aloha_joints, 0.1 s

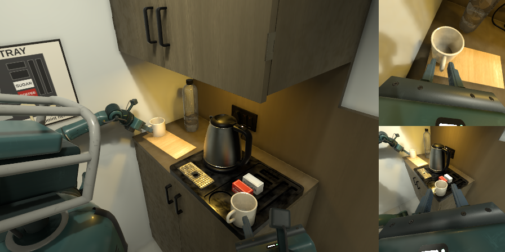R joints 87 89 -56 129 125 -44 -32, 394 -202 239, 55 77 -33, 83 -46 30, 46. L joints 123 101 -112 104 -107 58 18, 463 565 64, 71 15 -69, 20 -98 -1, 29. Torso joints 247. Base. Camera 125 -399 629, 45 75 -49, 84 -53 -5
[2.150, 1.755, -1.947, 1.820, -1.865, 1.011, 0.319, 0.27, 1.516, 1.556, -0.979, 2.253, 2.177, -0.768, -0.567, 0.42, 0.247, 0.000, 0.000, 0.000]

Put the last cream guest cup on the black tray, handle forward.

[2.147, 1.754, -1.950, 1.820, -1.868, 1.006, 0.323, 0.27, 1.516, 1.556, -0.979, 2.253, 2.177, -0.769, -0.566, 0.42, 0.247, 0.000, 0.000, 0.000]
